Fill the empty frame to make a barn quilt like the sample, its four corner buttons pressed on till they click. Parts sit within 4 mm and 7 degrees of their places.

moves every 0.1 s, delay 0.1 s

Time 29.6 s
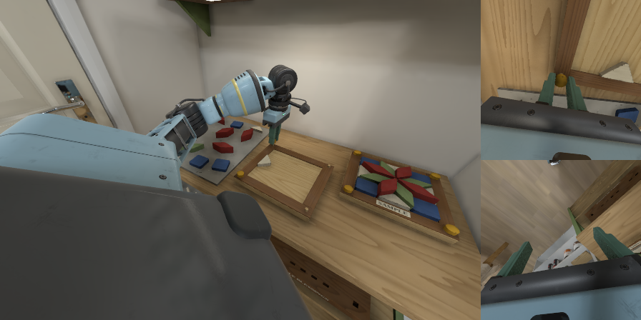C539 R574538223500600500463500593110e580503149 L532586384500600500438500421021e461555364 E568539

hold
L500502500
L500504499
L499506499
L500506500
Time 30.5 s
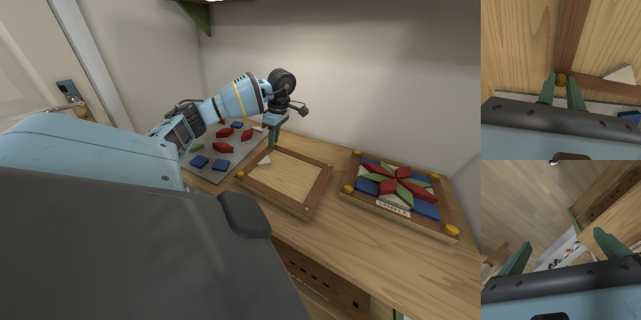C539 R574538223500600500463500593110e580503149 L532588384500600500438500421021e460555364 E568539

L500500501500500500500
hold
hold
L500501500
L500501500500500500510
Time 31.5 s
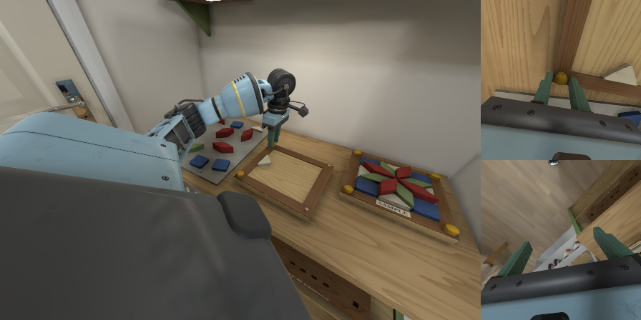C539 R574538223500600500463500593110e580503149 L532588384500600500438500421030e460555364 E568539

L499491500
L499492499
hold
hold
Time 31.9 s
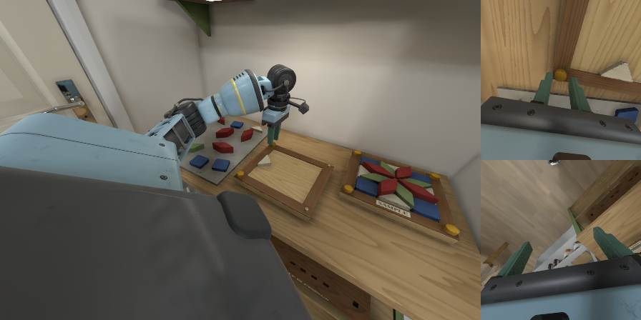C539 R574538223500600500463500593110e580503149 L531585384501600500438501421030e460554364 E568539

L500500501500500501470
hold
hold
hold
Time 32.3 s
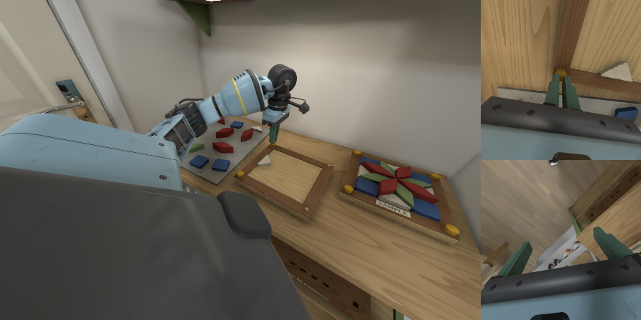C539 R574538223500600500463500593110e580503149 L531585384500600500438500421000e460554364 E568539

hold
L500503500
L500506500
L500508500
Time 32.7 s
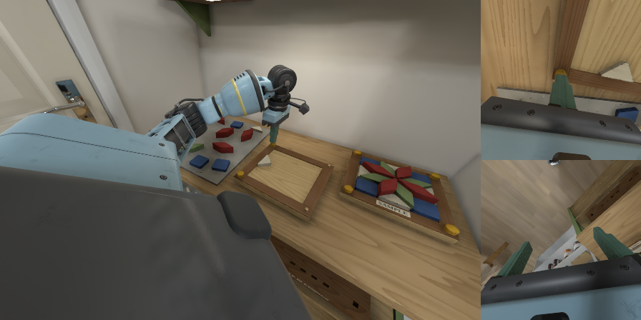C539 R574538223500600500463500593110e580503149 L531586384500600500438500421000e460554364 E568539

L500509500
L500511500
hold
hold
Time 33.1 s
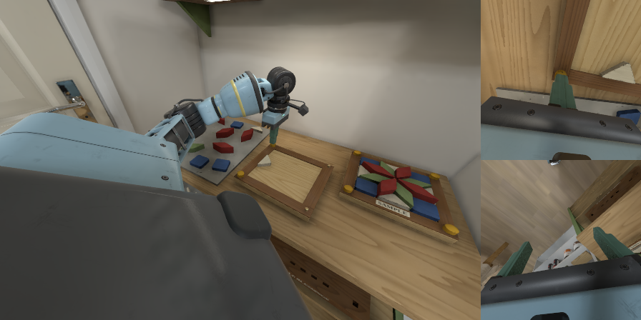C539 R574538223500600500463500593110e580503149 L531587384501600501439501421000e460555365 E568539

L500501501499500501540
L498493506499500501540
L494489521500500500540
L489490535500499500531
L487495543
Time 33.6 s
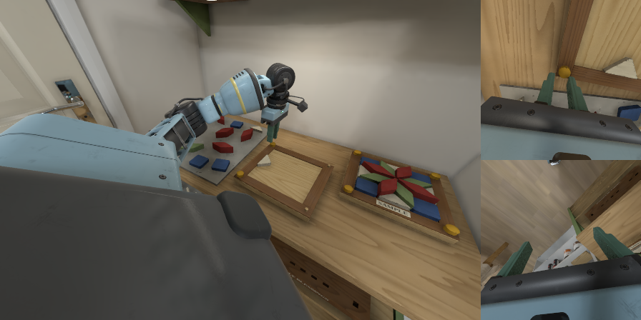C539 R574538223500600500463500593110e580503149 L529584390500600500439500421038e461553364 E568539

L487500545
L487501545
L487500543
L488500538
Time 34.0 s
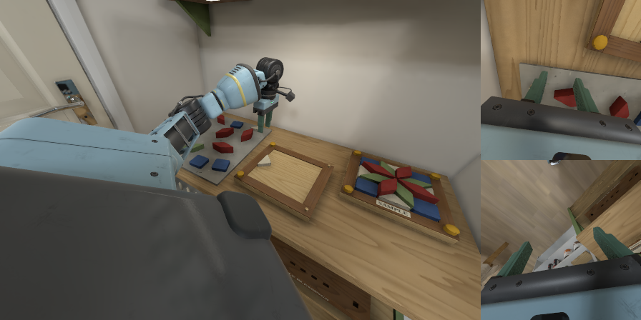C539 R574538223500600500463500593110e580503149 L524583409500600499439499421047e466552364 E568539

L491502532501499500500
L494503523
L497502515
L499501507
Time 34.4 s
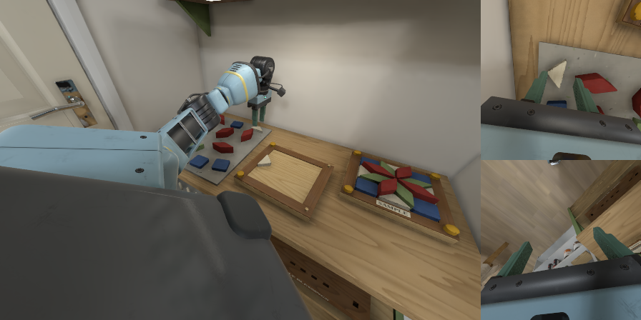C539 R574538223500600500463500593110e580503149 L520584421500600499440499420047e472549364 E568539

L500500502
hold
hold
hold
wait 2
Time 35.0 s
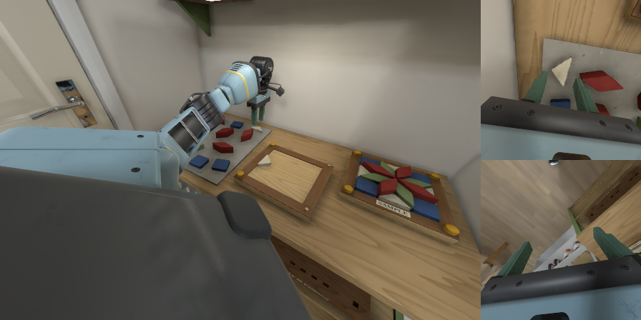C539 R574538223500600500463500593110e580503149 L520584422500600500440500420047e472549364 E568539

hold
L501500500
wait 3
L501510500
L503519500
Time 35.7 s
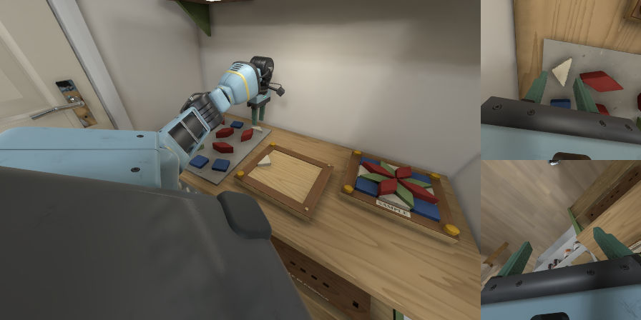C539 R574538223500600500463500593110e580503149 L520584422500600500440500420047e473549364 E568539

L503519500
L501514500
L500509500
L500504500
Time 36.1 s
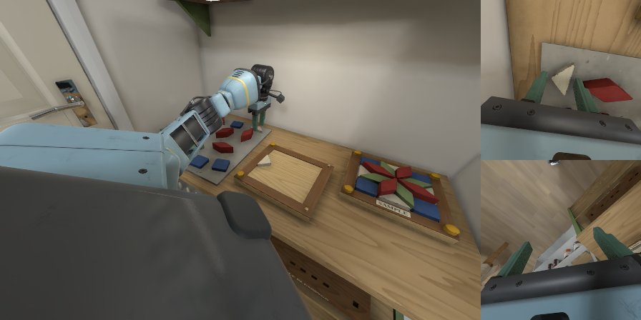C539 R574538223500600500463500593110e580503149 L521591422500600500440500420047e472552364 E568539

L500501500
L500501500500500500460
L500500500500500500460
L500500500500500500460
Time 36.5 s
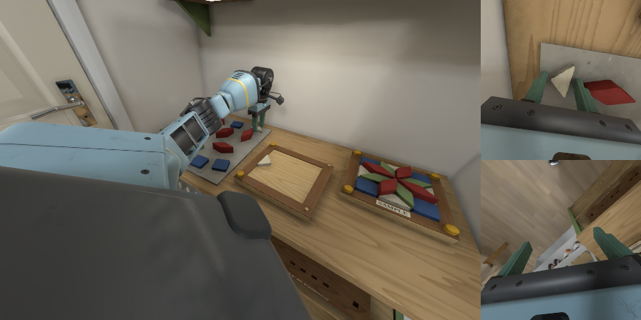C539 R574538223500600500463500593110e580503149 L521592422500600500440500420039e472552364 E568539

L500500500500500500467
hold
hold
L500488500
L500477497
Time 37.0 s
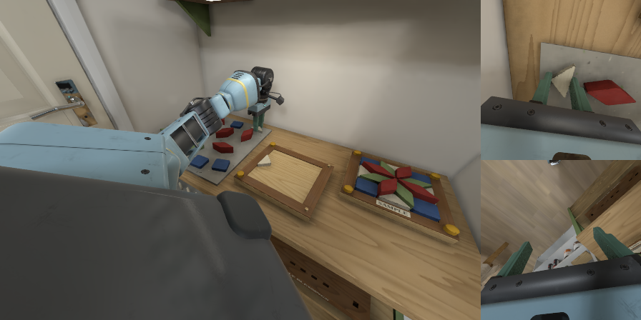C539 R574538223500600500463500593110e580503149 L521592422500600500440500420033e472552364 E568539

L501474483
L501478467
L502487454
L503495448
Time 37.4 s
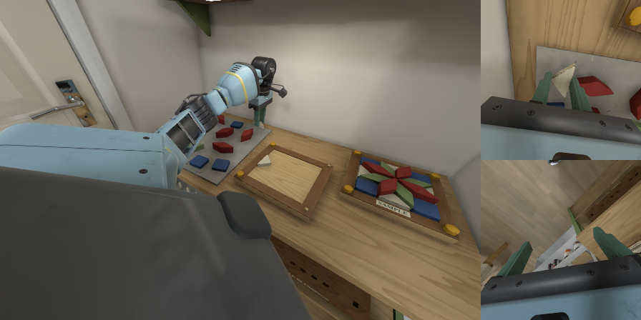C539 R574538223500600500463500593110e580503149 L521582412500600501440501420033e463551365 E568539

L503500445
L503501444
L503501444
L503501445
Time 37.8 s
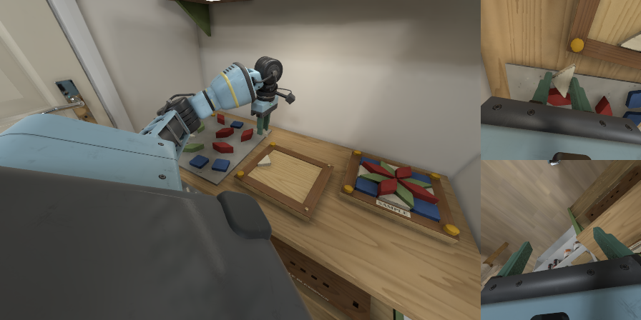C539 R574538223500600500463500593110e580503149 L523582392500600501440501420033e455551364 E568539

L503501445
L503501445
L503501445
L503500445
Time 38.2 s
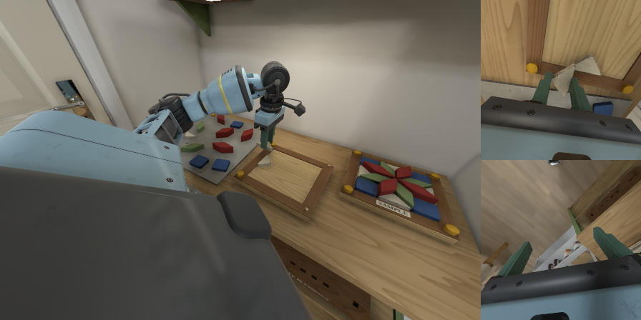C539 R574538223500600500463500593110e580503149 L524582366500600501440501420033e450551364 E568539

L503501445
L503501447e515506501
L503502454e516504501
L503503462499501500500e514501501
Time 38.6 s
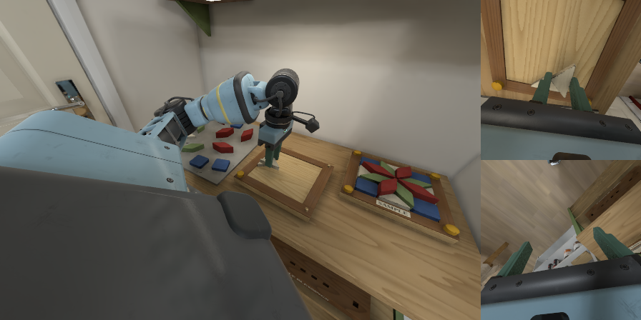C539 R574538223500600500463500593110e580503149 L525582344500600501440501420033e456553364 E568539

L502505473e511500500
L501505483
L500503492
hold
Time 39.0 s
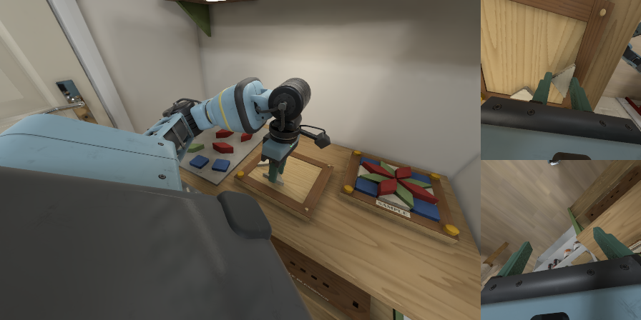C539 R574538223500600500463500593110e580503149 L526584334500600500439500420033e459554364 E568539

hold
hold
L502507500
L502514500
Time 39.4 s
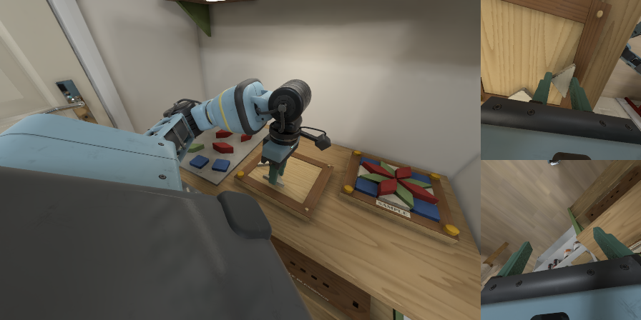C539 R574538223500600500463500593110e580503149 L526585333500600500439500420033e459554364 E568539

L502513500
L500508500
L500505499
L499504498
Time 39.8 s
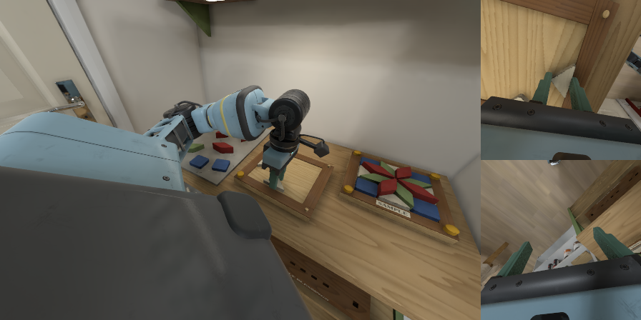C539 R574538223500600500463500593110e580503149 L526589333500600500439500420033e459555364 E568539

L499503499
hold
hold
L500500500500500500510
hold
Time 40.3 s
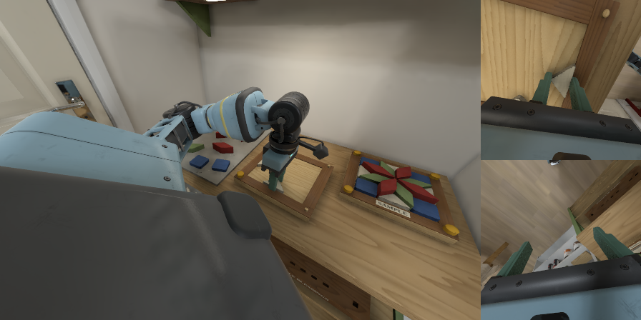C539 R574538223500600500463500593110e580503149 L526590333500600500439500420033e458555364 E568539

hold
hold
L499495500500498500522
L498486501500495500500
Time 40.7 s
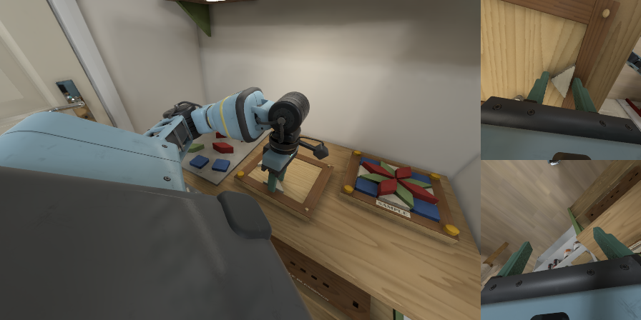C539 R574538223500600500463500593110e580503149 L526589333500600500440500420056e458555364 E568539

L490482506500492500500
L475486514499491500500
L464493521500492500500
L460497523500492500500
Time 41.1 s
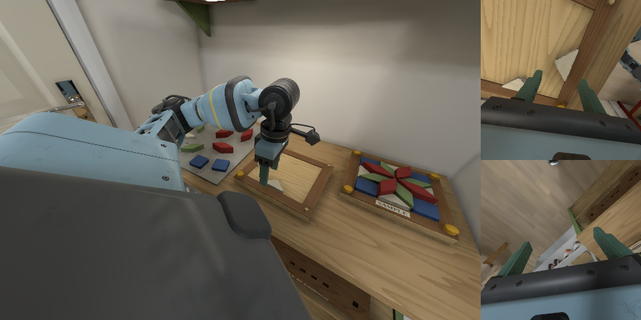C539 R574538223500600500463500593110e580503149 L517583338500600500450500413065e446548363 E568539

L460499523500492500500
L460500522500492500500e445460476
L460500522500492501500e451465473
L460500523500492500500e456470470
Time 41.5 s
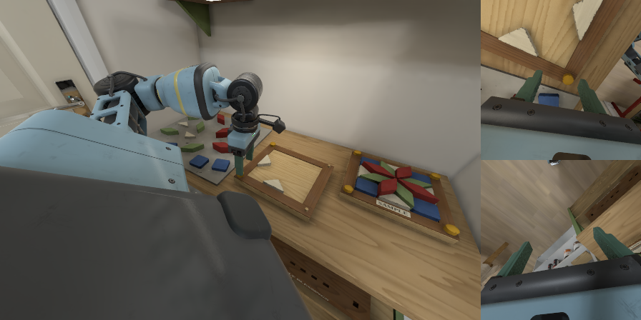C539 R574538223500600500463500593110e580503149 L499583348500600500461500408065e422531354 E568539

L463500522500492500500
L469501518500491500500
L477502514500492500500
L484503510500494500500
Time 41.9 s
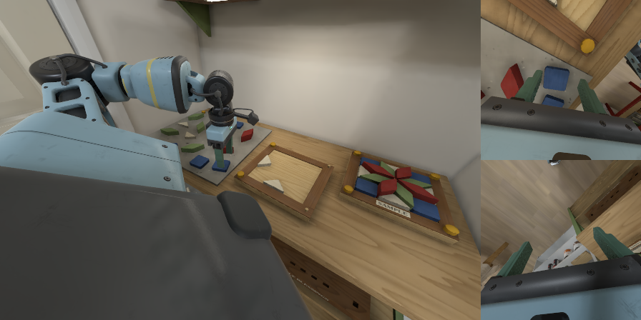C539 R574538223500600500463500593110e580503149 L486583356500600500473500404065e409523343 E568539

L491502505500496500500
L496501502
hold
hold
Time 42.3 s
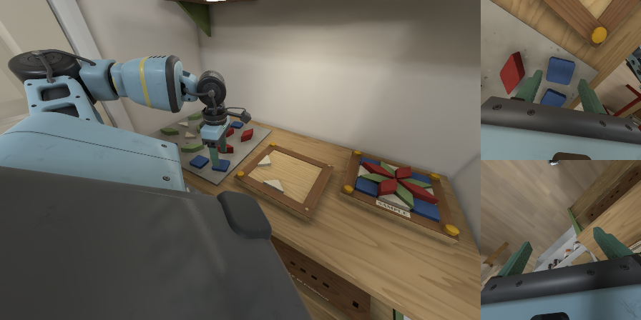C539 R574538223500600500463500593110e580503149 L483584358501600500476500403065e408521341 E568539

hold
L501509501
L501519501500501501500
L501520501
L501514500
